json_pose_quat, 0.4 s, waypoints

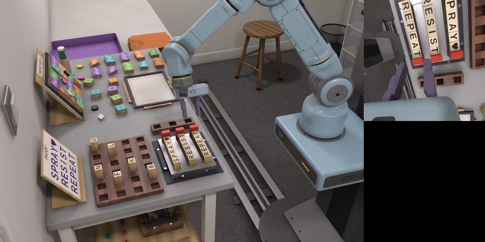R 537 -34 105, -2 41 -91, 100 3 -1, 33. Base. Camera 779 939 794, -18 -79 -58, -97 25 -3
{"arm": {"position": [0.537, -0.034, 0.105], "rotation": [0.154, -0.682, -0.700, -0.145], "gripper": 0.033}, "base": [0.000, 0.000, 0.000]}

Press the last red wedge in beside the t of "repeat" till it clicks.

{"arm": {"position": [0.542, -0.028, 0.123], "rotation": [0.020, -0.697, -0.717, -0.017]}}
